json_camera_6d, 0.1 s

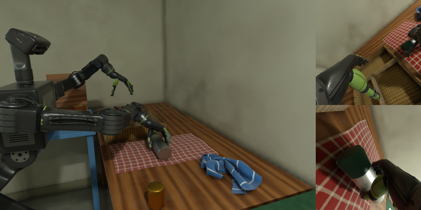R 8 203 1087, 17 95 -28, 95 -9 28, 64, tips 13 4 124, 21 83 125, 4 84 126, -13 81 121, -28 79 109. L -217 -70 1303, 3 97 23, -96 10 -28, 96, tips 15 12 123, 21 -106 124, 4 -106 125, -13 -107 122, -28 -104 102. Base. Camera 488, -2 -97 -24
{"right": {"position": [0.008, 0.203, 1.087], "rotation": [-0.242, 0.313, 0.918, 0.955, -0.090, 0.283], "gripper": 0.064, "thumb": [0.013, 0.004, 0.124], "index": [0.021, 0.083, 0.125], "middle": [0.004, 0.084, 0.126], "ring": [-0.013, 0.081, 0.121], "little": [-0.028, 0.079, 0.109]}, "left": {"position": [-0.217, -0.070, 1.303], "rotation": [0.295, 0.214, -0.931, -0.955, 0.095, -0.281], "gripper": 0.096, "thumb": [0.015, 0.012, 0.123], "index": [0.021, -0.106, 0.124], "middle": [0.004, -0.106, 0.125], "ring": [-0.013, -0.107, 0.122], "little": [-0.028, -0.104, 0.102]}, "base": [0.000, 0.000, 0.000]}

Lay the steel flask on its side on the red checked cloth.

{"right": {"position": [0.007, 0.206, 1.087], "rotation": [-0.248, 0.311, 0.918, 0.954, -0.087, 0.287], "gripper": 0.079, "thumb": [0.014, -0.004, 0.124], "index": [0.021, 0.094, 0.125], "middle": [0.004, 0.094, 0.126], "ring": [-0.013, 0.092, 0.121], "little": [-0.028, 0.092, 0.108]}, "left": {"position": [-0.216, -0.070, 1.303], "rotation": [0.295, 0.216, -0.931, -0.955, 0.096, -0.281], "gripper": 0.096, "thumb": [0.015, 0.012, 0.123], "index": [0.021, -0.106, 0.124], "middle": [0.004, -0.106, 0.125], "ring": [-0.013, -0.107, 0.122], "little": [-0.028, -0.104, 0.102]}, "base": [0.000, 0.000, 0.000]}
